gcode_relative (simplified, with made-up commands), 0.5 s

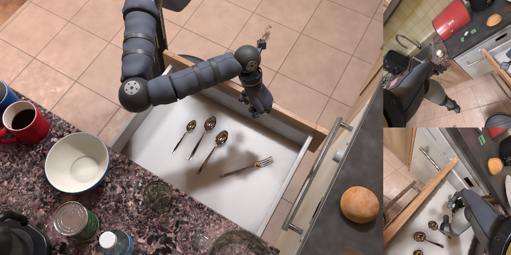R 474 -346 1030, -30 -13 -94, 95 -7 -29, 11, tips 17 28 106, 18 64 107, 6 43 74, -10 40 66, -21 39 59. L 438 -53 1332, 0 0 -100, -100 0 0, 96, tips 15 12 123, 21 -106 124, 4 -106 125, -13 -107 122, -28 -104 102. Camera 563 -901 2063, -20 37 -91, 91 42 -3

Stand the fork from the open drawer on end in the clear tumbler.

T1 G91 G1 X16.9 Y-57.6 Z-15.3 A1.5 B-7.7 C-18.8 S10.0
T1 M100 (thumb) -0.1 -2.7 2.2
T1 M100 (index) -0.9 6.4 2.1
T1 M100 (middle) -1.0 0.3 1.4
T1 M100 (ring) 0.0 0.0 2.5
T1 M100 (little) 0.3 0.0 2.5
